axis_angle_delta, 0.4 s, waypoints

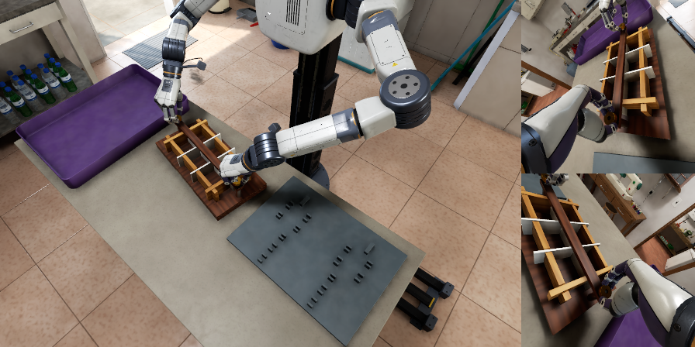R 473 -192 114, 0 0 -100, 91 41 1, 20, tips 15 29 124, 23 64 125, 7 65 125, -10 42 57, -22 41 52. L 534 159 114, 0 0 -100, -35 94 0, 20, tips 15 -29 124, 23 -63 125, 6 -65 125, -10 -43 56, -22 -42 51. Base. Camera 907 588 905, -44 -40 -80, -66 75 -1

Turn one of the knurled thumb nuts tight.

right position: 0.0 0.0 0.0; rotation: 0.00 0.01 -1.00 38.3; gripper: 0.5; thumb: 0.1 1.1 -0.3; index: -0.1 -0.5 -0.1; middle: -0.1 -0.5 -0.2; ring: 0.0 0.2 -0.1; little: 0.0 0.1 -0.1
left position: -0.1 0.0 -0.1; rotation: 0.00 0.00 -1.00 44.0; gripper: 0.4; thumb: 0.0 -1.4 -0.4; index: -0.1 0.4 -0.1; middle: 0.0 0.8 -0.3; ring: 0.0 0.1 0.0; little: 0.1 0.0 0.0
base: 0.0 0.0 0.0
